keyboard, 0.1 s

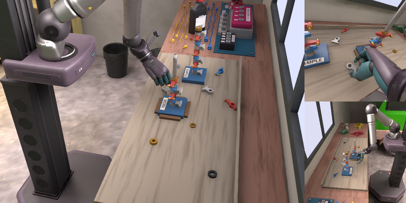R 58 793 1221, 30 93 22, 60 0 -80, 19, tips 15 23 124, 15 70 125, 6 44 74, -9 40 66, -21 39 60. Base. Camera 864, 0 59 81, 100 0 0

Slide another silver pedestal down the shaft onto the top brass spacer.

> x1
